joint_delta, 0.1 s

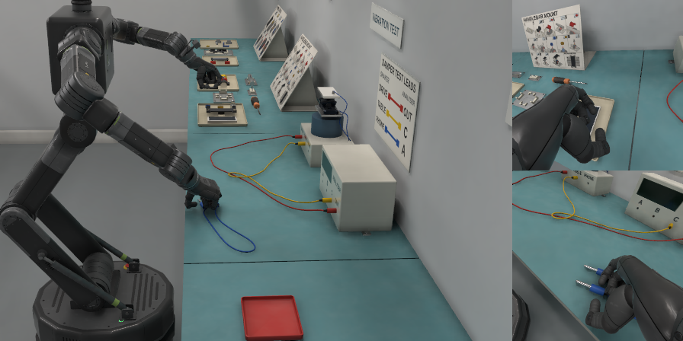R joints 35 82 -73 85 144 -31 -54, 360 -433 5, -13 35 -93, 95 32 -1, 15, tips 17 26 106, 17 68 108, 6 43 75, -10 41 66, -21 40 59. L joints 31 74 -44 131 34 -71 102, 420 304 162, 22 -30 -93, -80 -60 0, 14, tips 17 -26 106, 17 -68 108, 6 -43 74, -10 -40 66, -21 -39 59. Torso joints 343. Base. Camera 326 -2181 823, 10 92 -37, 99 -10 2

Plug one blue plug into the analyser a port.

R483496503494520507473501t500500500i500500500m500500500r500500500l500500500 L500500500500500500500501t500500500i500500500m500500499r500500500l500500500 B500500500
